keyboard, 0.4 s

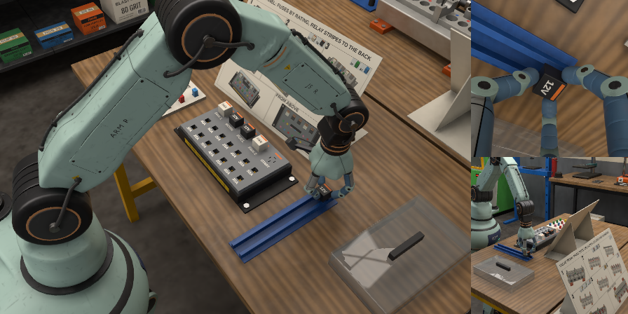R 201 818 612, 1 100 1, 82 -1 57, 31, tips 0 -21 147, 21 12 147, -22 12 147. Base. Camera 861, 0 76 66, 100 0 0

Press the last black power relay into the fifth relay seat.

> r2 x19 thumb 0 16 -7 index -19 -11 -11 middle 18 -11 -10
